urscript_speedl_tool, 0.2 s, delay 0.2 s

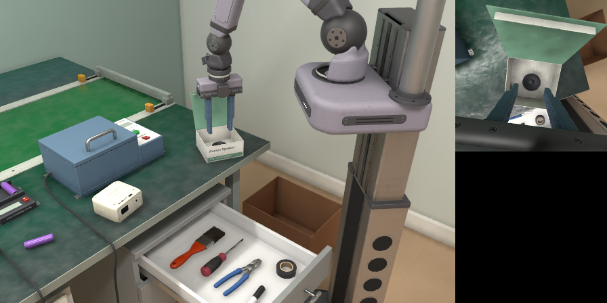R -27 664 1231, -1 100 1, 94 0 33, 55. Camera 1512, 0 52 85, 100 0 0

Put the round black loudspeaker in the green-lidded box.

speedl(in_tool([-0.072, 0.020, -0.186, -0.03, 0.00, 0.00]), a=5)
rq_move(66)
